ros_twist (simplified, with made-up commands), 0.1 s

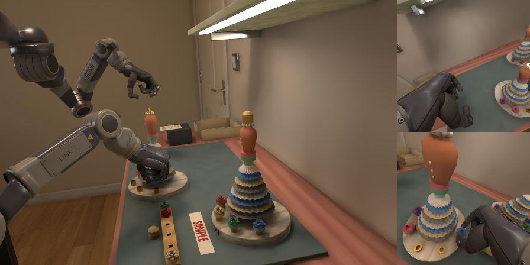R 416 -65 916, -3 34 -94, 100 9 0, 11, tips 15 28 124, 15 63 125, 6 44 68, -10 42 60, -22 40 55. L 408 234 1102, 0 -34 -94, -100 0 0, 22, tips 17 -21 107, 17 -72 108, 6 -44 74, -10 -40 66, -21 -39 60. Base. Camera 422 -805 1245, 16 95 -27, 98 -19 -7

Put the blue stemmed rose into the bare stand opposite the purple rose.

right_twist: {linear: {x: 0.000, y: 0.007, z: -0.015}, angular: {x: 0.00, y: 0.00, z: 0.00}}
right_gripper: {position: 0.000}
right_thumb: {thumb_x: 0.000, thumb_y: 0.000, thumb_z: 0.000}
right_index: {index_x: 0.000, index_y: 0.000, index_z: 0.000}
right_middle: {middle_x: 0.000, middle_y: 0.000, middle_z: 0.000}
right_ring: {ring_x: 0.000, ring_y: 0.000, ring_z: 0.000}
right_little: {little_x: 0.000, little_y: 0.000, little_z: 0.000}
left_twist: {linear: {x: 0.000, y: 0.000, z: 0.000}, angular: {x: 0.00, y: 0.00, z: 0.00}}
left_gripper: {position: 0.022}
left_thumb: {thumb_x: 0.000, thumb_y: 0.000, thumb_z: 0.000}
left_index: {index_x: 0.000, index_y: 0.000, index_z: 0.000}
left_middle: {middle_x: 0.000, middle_y: 0.000, middle_z: 0.000}
left_ring: {ring_x: 0.000, ring_y: 0.000, ring_z: 0.000}
left_little: {little_x: 0.000, little_y: 0.000, little_z: 0.000}
cmd_vel: {linear: {x: 0.000, y: 0.000}, angular: {z: 0.00}}
